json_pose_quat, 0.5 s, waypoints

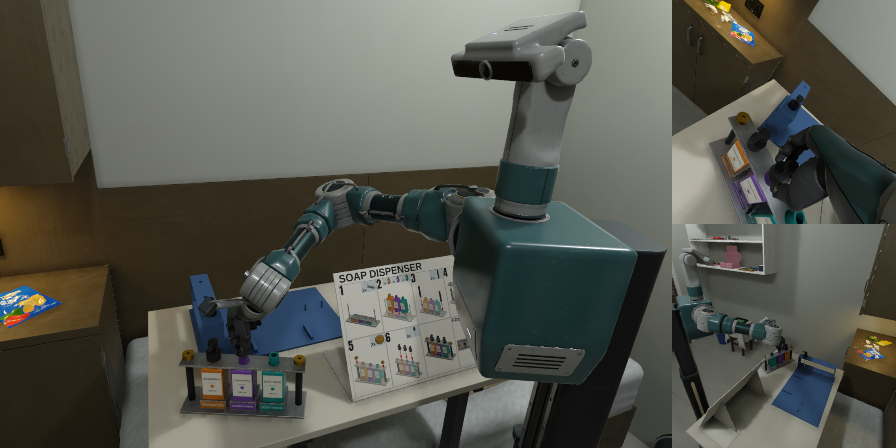R 510 -175 159, 2 0 -100, 54 -84 1, 23, tips 15 26 124, 24 63 125, 5 65 125, -10 43 56, -22 42 51. Base. Camera 292 579 741, 3 -93 -36, -100 -5 5
{"arm": {"position": [0.510, -0.175, 0.159], "rotation": [0.005, 0.959, 0.283, 0.008], "gripper": 0.023, "thumb": [0.015, 0.026, 0.124], "index": [0.024, 0.063, 0.125], "middle": [0.005, 0.065, 0.125], "ring": [-0.010, 0.043, 0.056], "little": [-0.022, 0.042, 0.051]}, "base": [0.000, 0.000, 0.000]}

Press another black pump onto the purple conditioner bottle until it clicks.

{"arm": {"position": [0.508, -0.176, 0.151], "gripper": 0.008, "thumb": [0.017, 0.049, 0.117], "index": [0.022, 0.053, 0.121], "middle": [0.005, 0.053, 0.120], "ring": [-0.010, 0.042, 0.056], "little": [-0.021, 0.041, 0.052]}}
